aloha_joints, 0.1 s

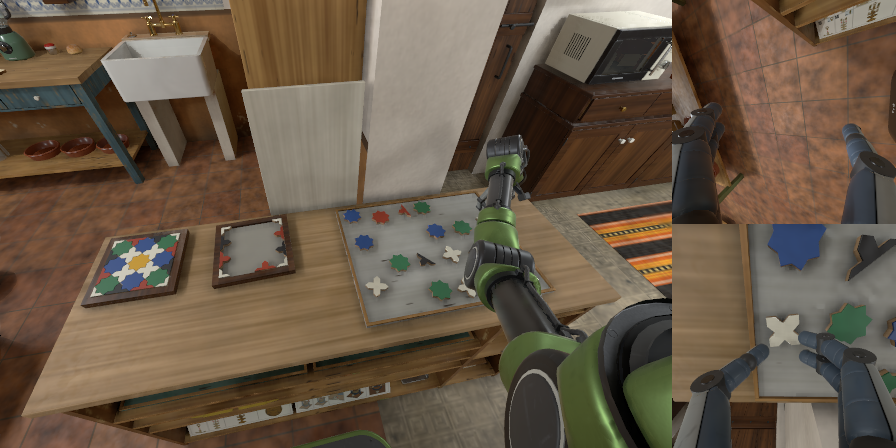R joints 32 51 56 -30 -81 -131, 643 -637 869, 0 2 -100, -11 99 2, 32, tips 0 -25 145, 12 24 147, -12 24 146. L joints 73 -21 119 0 -112 -1, 166 491 651, 13 42 -90, -27 -85 -44, 126, tips 0 75 145, 12 -74 147, -12 -74 146. Torso joints 494. Base. Head -12 47. Camera 111 -18 1499, 66 -14 -73, -21 -98 0
[1.271, -0.358, 2.069, -0.001, -1.952, -0.010, 1.00, 0.000, 0.075, 0.145, 0.012, -0.074, 0.147, -0.012, -0.074, 0.146, 0.564, 0.896, 0.971, -0.518, -1.420, -2.286, 0.25, 0.000, -0.025, 0.145, 0.012, 0.024, 0.147, -0.012, 0.024, 0.146, 0.494, 0.000, 0.000, 0.000, -0.210, 0.822]

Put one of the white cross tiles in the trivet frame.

[1.271, -0.358, 2.069, -0.001, -1.952, -0.010, 1.00, 0.000, 0.075, 0.145, 0.012, -0.074, 0.146, -0.012, -0.074, 0.146, 0.562, 0.861, 0.979, -0.521, -1.397, -2.271, 0.25, 0.000, -0.025, 0.145, 0.012, 0.024, 0.147, -0.012, 0.024, 0.147, 0.494, 0.000, 0.000, 0.000, -0.209, 0.822]
